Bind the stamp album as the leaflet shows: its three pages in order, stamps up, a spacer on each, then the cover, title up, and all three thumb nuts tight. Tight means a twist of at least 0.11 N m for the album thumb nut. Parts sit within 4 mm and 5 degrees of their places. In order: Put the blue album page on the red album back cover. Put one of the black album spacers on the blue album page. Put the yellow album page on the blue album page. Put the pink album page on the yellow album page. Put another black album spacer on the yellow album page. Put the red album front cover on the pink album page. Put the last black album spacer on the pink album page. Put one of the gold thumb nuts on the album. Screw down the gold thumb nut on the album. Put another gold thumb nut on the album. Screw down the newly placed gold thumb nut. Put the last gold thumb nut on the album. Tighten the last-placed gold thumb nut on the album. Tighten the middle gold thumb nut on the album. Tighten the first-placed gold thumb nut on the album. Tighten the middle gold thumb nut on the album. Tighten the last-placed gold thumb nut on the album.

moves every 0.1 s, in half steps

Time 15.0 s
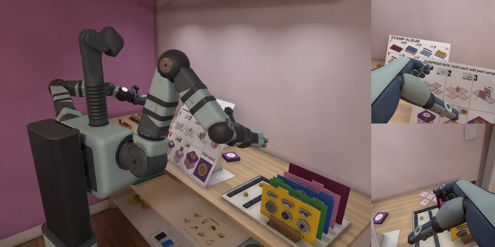C520 R555591468493553584600502506081t513490603i518589604m503590605r489590602e491523438 L468596581577552464454507411080t513510603i518411604m503411605r489410602e350567561

R498500499 L498498499
R500494497 L498494499
R500482497e502482501 L498480499e502482501
R500464497e503464500 L500464497e502464501
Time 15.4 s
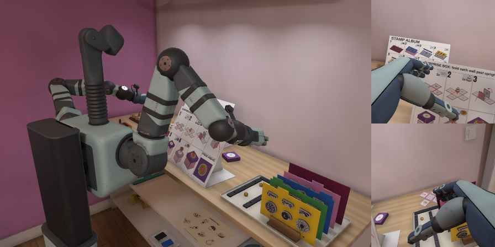C520 R555588468493553584600502506081t513490603i518589604m503590605r489590602e490522438 L468593581577552464454507411080t513510603i518411604m503411605r489410602e350565561

R497452497e499454502 L500450497e502452501
R497444497e492454504 L498444496e501450498
R498446499e495456503 L498446499e501452498
R500454497e502458501 L498454499e502456501
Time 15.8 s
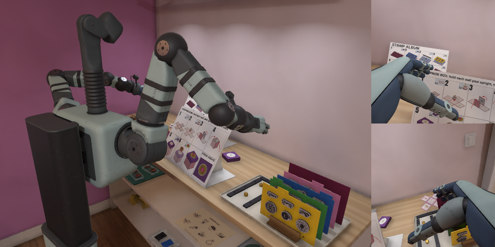C520 R555577468493553584600502507081t513490603i518589604m503590605r489590602e489512439 L468582581578552464454507411080t513510603i518411604m503411605r489410602e350555561

R500460497e504458501 L500460497e502458501
R500460497e504458501 L500460497e502458501
R498468499e510460498 L500468497e500460503
R498482499e511474499 L497482497e500476503
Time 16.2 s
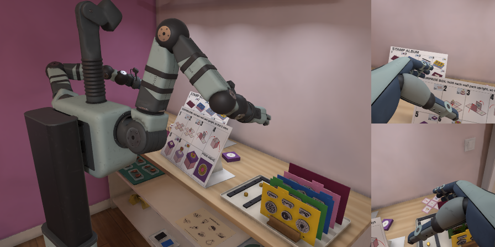C520 R555570468493553584600502506081t513490603i518589604m503590605r489590602e490503438 L468575581577552464454507412080t513510603i518411604m503411605r489410602e350547561

hold
hold
hold
hold
R498498496
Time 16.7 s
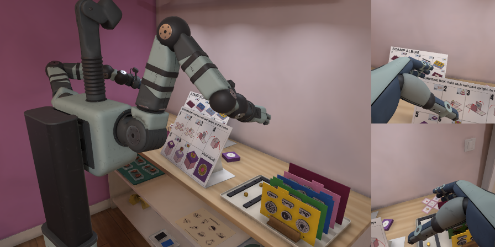C520 R555570468493553584600502506081t513490603i518589604m503590605r489590602e491502438 L468575581577552464454507411080t513510603i518411604m503411605r489410602e350546561

Lm500503500
L500498497i498500500m500520498r500513501
Li496500500m501543483r500537494
Li496500500m502546463r502552471
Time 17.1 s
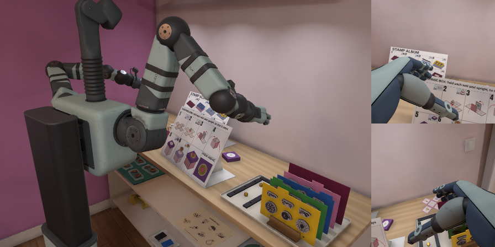C520 R555570468493553584600502506081t513490603i518589604m503590605r489590602e491502438 L468575581577552464454507411075t513510603i516411604m504434602r489427603e350546561

Li497500500m501529463r502540456
Lm501510478
hold
Lm500501496r500501494
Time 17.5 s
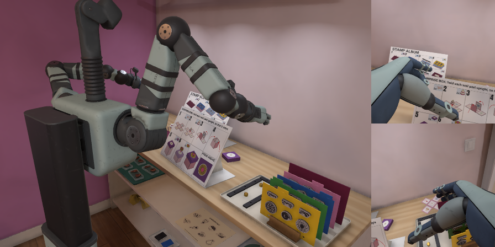C520 R555570468493553584600502506081t513490603i518589604m503590605r489590602e491502438 L468575581577552464454507411061t513511603i513411604m505463566r491467560e350546561

R500500497t500501500i500499500m500499500r500499500 Lt500499500i500501500r500500496
R510512503496498499500t500504501i500496501m500496500r500496500 L499506502507506504500t500496501i500504501
R524526509490498497500t500507501i500493501m500492500r500492500 L499516507515514507500t500493501i500507501
R543544517482496493500t500510501i500491501m500490500r500490500 L500528516525524510500t500491498i500509497
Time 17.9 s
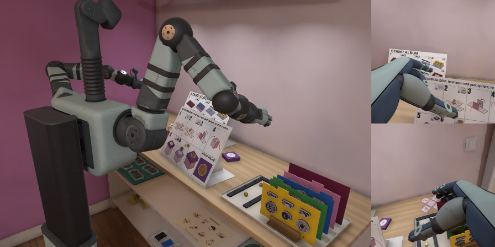C520 R557572469493556582600502507079t513493604i518585605m503585605r490585602e494503440 L468576581575556463450511414054t513507604i513416605m505464563r491467556e351546562

R558558524476494491500t500511500i500490500m500489500r500490500 L499538520533530514500t500490493i500510492
R566570526472494490500t500511500i500490500m500489500r500490500 L498544522537536518500t500489488i500509488
R569574526470492489500t500511500i500489500m500489500r500489500 L497546523540538517500t500490489i500509490
R571574525469492487500t500511500i500489500m500489500r500489500 L495546525541538516500t500490492i500509494
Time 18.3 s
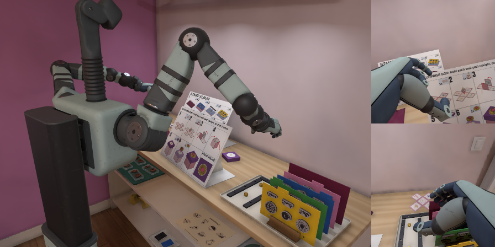C520 R570587474493571570599497513052t513507605i518571606m503572605r490572602e506510448 L467586586558573463429524434033t513492594i513430594m505464563r491467556e355545564

R571574525467492486500t500511500i500489500m500489500r500489500 L494548523543540517500t501490497i501510498
R572574523463490485500t500501500i500499500m500498500r500494500e547560565 L494548523542540519500t501492499i501505500
R573574521462488484500t500506499i500497499m500498499r500494500e545566565 L495552525540540517500t500496500i500505500
R576570518460486483500t500500499i500497500m500498500r500498500e538568560 L496552527541540516500i500503500
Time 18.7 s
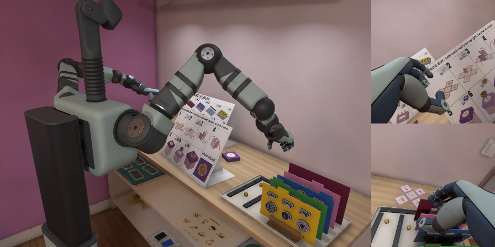C520 R586604479496587549597491523036t513515605i518564605m503564605r490562602e517522461 L466597592539588474411529466019t514483591i514438592m505464563r491467556e363543566

R575568513456484482500t500504500i500495500m500495500r500497500 L494552526541540516500i500503500
R571558499453482482500t500503500 L494550526540542515500t500499500
R564544483450480482500t500507499i500497499m500499499 L494550526538542516500t500501499
R550524455448478481500t500499500i500499500m500499500 L491548526537538515500t501497499i501504499m500500498r500500499
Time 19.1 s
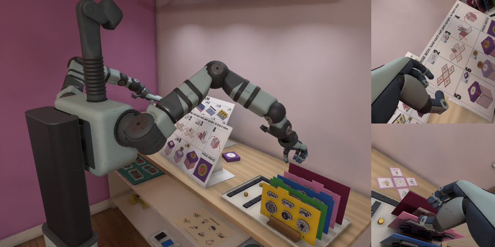C520 R602617478503598517592490539027t513520604i518559605m503559605r490559602e524535469 L464609599523597492403523502017t513482591i514441592m505464563r491467556e374541568

R532504430450474482500t500498500m500501500 L494544523535536514500t501498500i500500499m500500499r501500500
R513490415455474486500t500504500i500497500m500498500 L493536518530530511500t500498500i500502499
R500488412461478488500t501513497i500493498m500496499 L494526513521522509500i500498500m500500501
R496502432472484493500t500499500i500501500m500500501 L495514506512512505500
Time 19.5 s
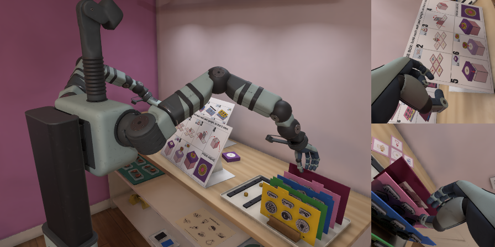C520 R606617461514598485582497557020t513524603i518555605m503558605r490559602e525539471 L463617604515599508405512528014t514480590i514443591m505464562r492467556e382541569

R497520463487490497500t500496501m500501501 Lr499500500
R499522486496496499500
R498510496
L498498499
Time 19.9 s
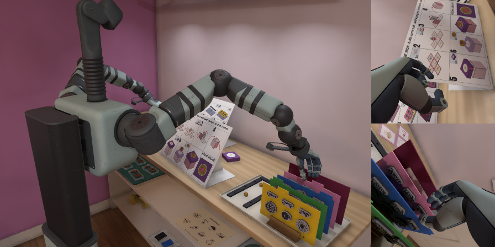C520 R606621456516597480579499561026t513520604i518559605m503559606r490559602e527541470 L463618605514598510405511530015t514480590i514441591m505464562r491467556e383541569

hold
hold
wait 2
R497498497 L497498497
hold
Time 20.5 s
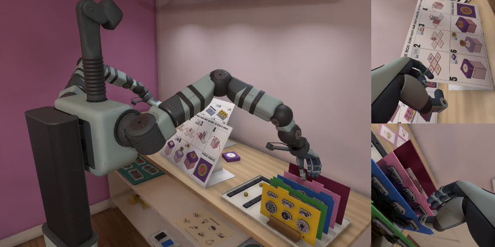C520 R606621456516597480579499561026t513520604i518559605m503559606r490559602e527541470 L463618604514599510405511530015t514480590i514441591m505464562r491467556e383541569

hold
hold
R493516502
R489536507501498498500
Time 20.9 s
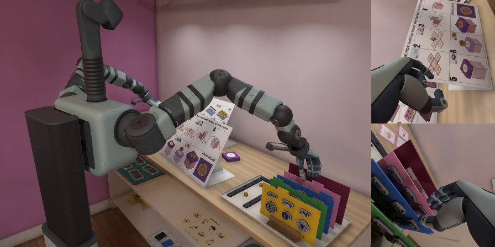C520 R606622456516597480579499561026t513520604i518559605m503559606r490559602e527541470 L463618604514598510405511530015t514480590i514441591m505464562r491467556e383540569

R492550506e510534513
R496552505501498498500e512538510
R499552502e513536506
R498548499e513534503
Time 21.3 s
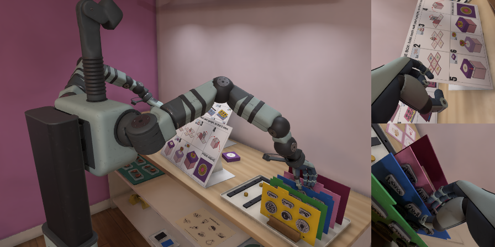C520 R605633457517597481579498562026t513520604i518559605m503559606r490559602e529548472 L463618604514598510405511530015t514480590i514441591m505464562r491467556e383540569

R498544499
R498538499
R498520499
R497506500
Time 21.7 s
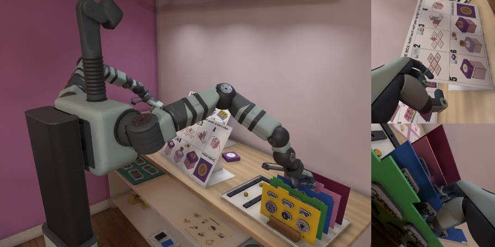C520 R605640457517597481579498562026t513520604i518559605m503559606r490559602e531553472 L463618604514598510405511530015t514480590i514441591m505464562r491467556e383540569

hold
hold
Rt500502500i500499500m500498500r500498500
Rt500505500i500495500m500494500r500495500
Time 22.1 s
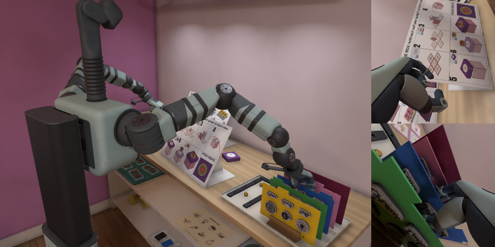C520 R605640458517597481579498562024t513521604i518558605m503558606r490558602e531553472 L463618604514598510405511530015t514480590i514441591m505464562r491467556e383540569

Rr500495500
Rt500504500i500495500m500494500r500495500
Rt500504500i500495500m500494500r500495500
Ri500495500m500494500r500495500
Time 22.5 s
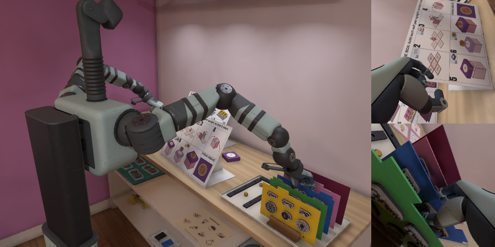C520 R605640458517597481579498562013t513526604i518552605m503551606r490552602e531553472 L463618604514598510405511530015t514480590i514441591m505464562r491467556e383540569

Rt500504500i500495500m500494499r500494500
Rt500504500i500495500m500494499r500494500
Rt500504500i500495500m500499499r500494500
Rt500499500i500494500r500499499
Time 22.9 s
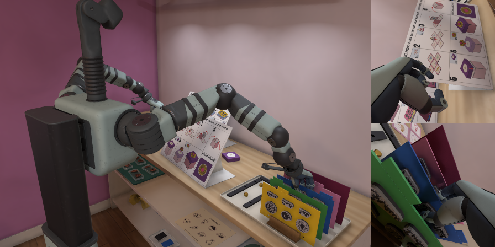C520 R605640458517597481579498562006t513528605i518547606m503547606r489546603e531553472 L463618604514599510405511530015t514480590i514441591m505464562r491467556e383540569

Rt500507498i500496499m500497499r500497499
Rt502520492i499490495m500493497r501496498
Rt504531485i499484491m501490496r501495498
Rt504533483i499482490m501490495r501494497
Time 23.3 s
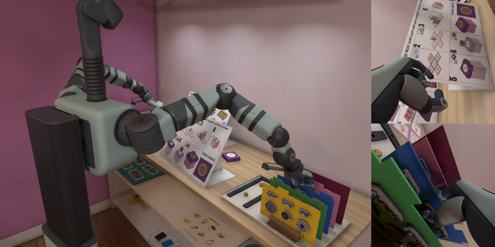C520 R605641458517597481579498562003t513530604i514545605m504546605r490546603e531553472 L463618604514599510405511530015t514480590i514441591m505464562r491467556e383540569

Ri500482490m501489495
hold
R497494497r501495498
R497480497i499483491m500490495
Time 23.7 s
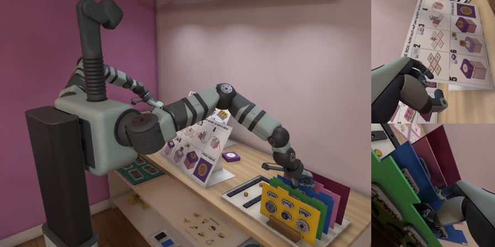C520 R605640457517597481579498562003t513529604i518545605m504545605r490545602e531553472 L463618604514599510405511530015t514480590i514441591m505464562r491467556e383540569

R497458497
R496438499
R496424499
R498408499
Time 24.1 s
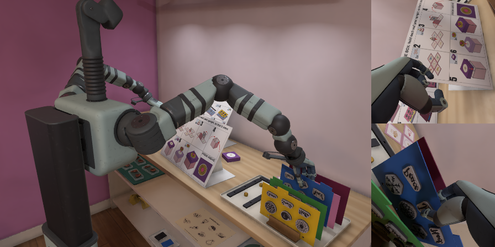C520 R605629457517597481579498562002t514530604i516546605m504545605r490543602e528546472 L463618604514598510405511530015t514480590i514441591m505464562r491467556e383540569

R498396499i500481490r500498499
R497390500
R494388498502502501500e472450490
R479394493506498508500
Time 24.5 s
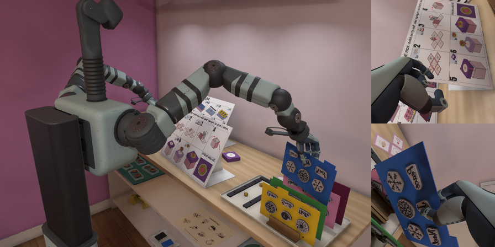C520 R604604458517597482579498561002t516531604i517547605m504544605r490543601e522534470 L463618604514598510405511530015t514480590i514441591m505464562r491467556e383540569

R459404490511496515500t499530484i499479490
R435418491519492521500
R416432498521490525500
R405444502521490525500
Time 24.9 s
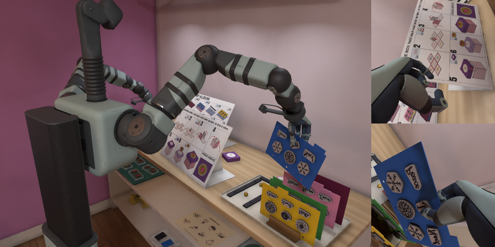C520 R590588457502600495575501566002t516531604i517547606m504545605r490543601e516521462 L463618604514598510405511530015t514480590i514441591m505464562r491467556e383540569

R402450505518492522500e453450466
R407452506514494517500e445452473
R415452505511496512500e441456477
R433460502509496508500t498530484r500499500e448464478
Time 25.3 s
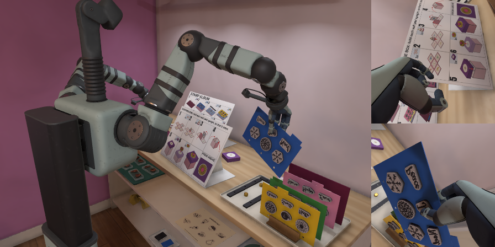C520 R572578459492600505572502569002t516531604i517547606m504545605r490543601e504511456 L463618604514599510405511530015t514480590i514441591m505464562r491467556e383541569

R453472500e463476482
R477486499503500503500e482488493
R493494499502500501500
hold
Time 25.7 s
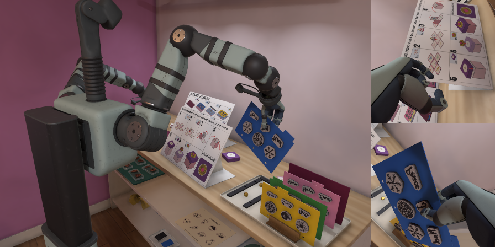C520 R567575459491599507572502570002t515531604i517547606m504545605r490543602e498507454 L463618604514598510405511530015t514480590i514441591m505464562r491467556e383540569

Rt497530484
hold
hold
R498498496
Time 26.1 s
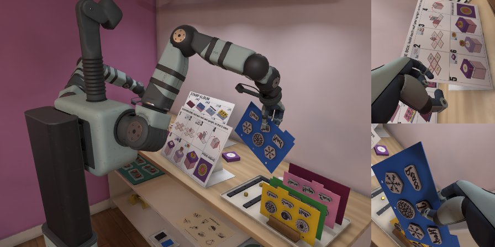C520 R567575459491599507572502570002t515531604i517547606m504545605r490543602e498507454 L463618604514598510405511530015t514480590i514441591m505464562r491467556e383540569

hold
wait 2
B500502500
R497498497 B502506498
B504513495
